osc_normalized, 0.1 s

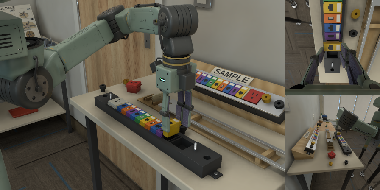R 502 -265 81, 0 0 -100, 100 0 0, 43. Base. Camera 51 -738 438, 55 73 -40, 80 -61 -2

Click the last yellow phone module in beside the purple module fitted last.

[0.000, 0.000, -0.018, 0.000, 0.000, 0.000, 0.44, 0.000, 0.000, 0.000]
